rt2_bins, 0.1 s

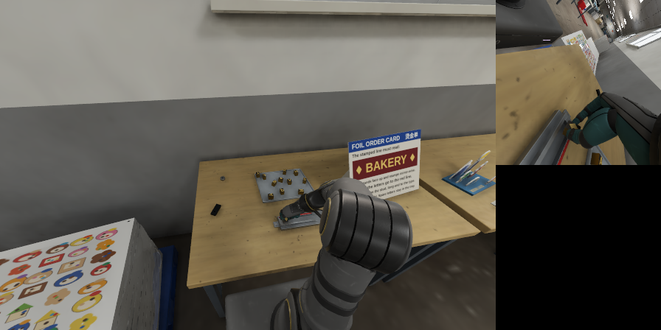R 366 -73 48, 28 -2 -96, 8 100 0, 2, tips 13 29 104, 13 50 105, 5 37 56. Base. Camera 24 143 626, 76 -14 -63, -18 -98 0

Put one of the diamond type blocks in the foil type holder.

0 129 128 129 129 145 129 255 128 128 128 128 128 128 128 128 127 128 128 128
